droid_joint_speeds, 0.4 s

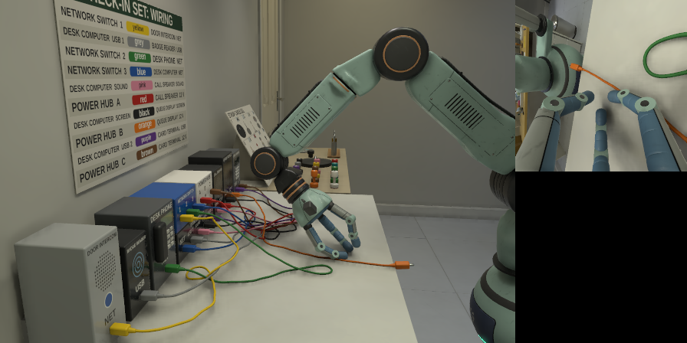R joints 0 28 97 11 89 17, 324 46 22, -70 19 -69, 63 -29 -72, 25, tips 0 -20 146, 18 10 147, -18 10 147. Torso joints 115. Base. Camera 354 903 381, 18 -96 -22, -98 -19 -1

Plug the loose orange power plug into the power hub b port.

[0.01, -0.01, -0.03, 0.00, 0.04, 0.00, 0.80, 0.000, 0.000, 0.000, 0.002, 0.002, -0.001, 0.000, 0.000, 0.000, 0.000, 0.000, 0.000, 0.000]
